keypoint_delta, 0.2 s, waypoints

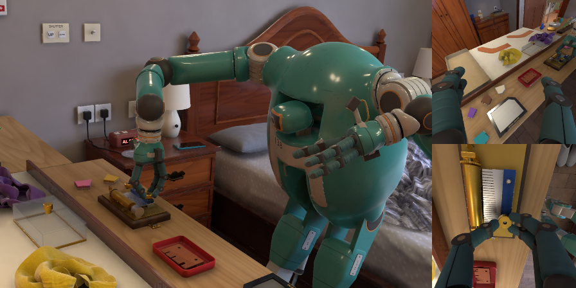R -146 567 1290, 0 100 -1, 70 1 71, 14, tips 0 -16 145, 12 16 146, -12 14 146. L 194 323 931, -91 41 -8, -1 17 99, 126, tips 0 75 145, 12 -74 147, -12 -74 147. Base. Camera 630, 2 31 95, 100 -7 0

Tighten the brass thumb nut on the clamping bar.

R500500501511500510491499490t500526487i500479491m500483492 L500500500 B500500500
